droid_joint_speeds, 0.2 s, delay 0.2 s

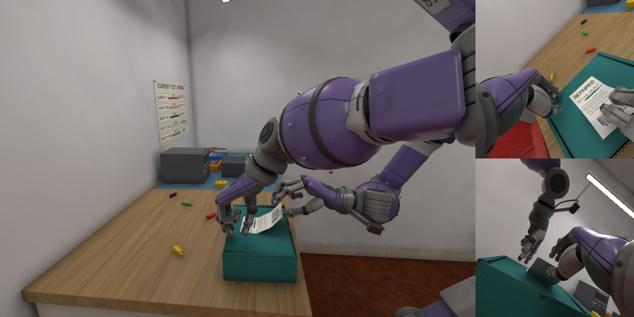R joints 50 22 -58 120 -63 -61 74, 534 -9 118, 88 5 -47, 47 2 88, 20, tips 15 29 124, 24 64 125, 6 64 125, -10 40 66. L joints 136 27 -115 90 72 -51 61, 623 60 94, -7 2 -100, -97 21 7, 17, tips 15 -37 124, 27 -74 129, 7 -65 129, -10 -40 66. Torso joints 327. Base. Camera 562 522 375, 13 -96 -25, -99 -13 -2

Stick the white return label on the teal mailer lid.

[0.32, -0.08, 0.17, 0.01, 0.45, -0.04, -0.31, 0.79, 0.000, 0.000, 0.000, 0.000, 0.000, 0.000, 0.000, 0.000, 0.000, 0.000, 0.000, 0.000, 0.05, 0.10, 0.00, 0.07, 0.04, -0.03, -0.06, 0.95, 0.000, 0.000, 0.000, 0.000, 0.007, -0.003, 0.001, 0.005, -0.002, 0.000, 0.000, 0.000, -0.002, 0.000, 0.000, 0.00]
